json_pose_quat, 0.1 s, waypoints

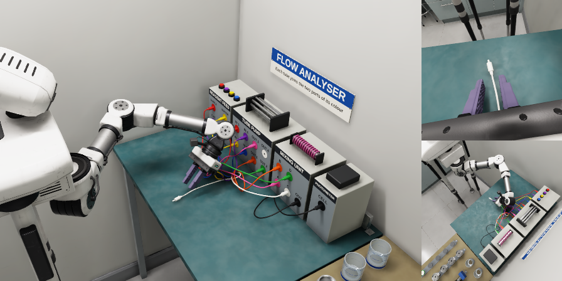R 628 46 50, -70 -10 -70, -14 99 0, 26. Base. Camera 149 -954 1028, 40 71 -58, 87 -49 0
{"arm": {"position": [0.628, 0.046, 0.050], "rotation": [0.384, 0.066, -0.920, 0.026], "gripper": 0.026}, "base": [0.000, 0.000, 0.000]}

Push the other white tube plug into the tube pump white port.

{"arm": {"position": [0.585, 0.038, 0.027], "rotation": [0.382, 0.094, -0.919, 0.036]}}
